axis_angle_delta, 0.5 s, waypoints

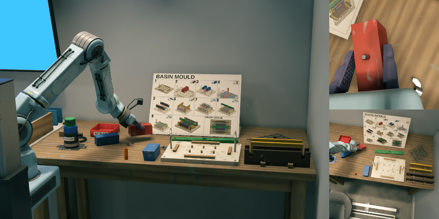R 583 -320 66, 39 -66 -64, -86 -50 0, 43. Base. Camera -1352 -849 631, 95 21 -24, 21 -98 -2

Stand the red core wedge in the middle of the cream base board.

position: -1.4 -3.2 8.3; rotation: -0.01 0.02 1.00 6.2; gripper: 3.3
base: 0.0 0.0 0.0
